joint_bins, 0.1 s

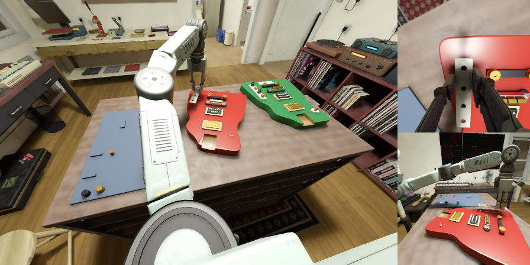R joints -9 110 96 45 72 100 -12, 868 -169 102, 0 0 -100, -42 -91 0, 30. Torso joints 617. Base. Head -14 48. Camera 233 -19 465, 65 -16 -74, -24 -97 0

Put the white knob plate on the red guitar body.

127 127 128 129 128 127 127 0 128 128 128 128 128 128
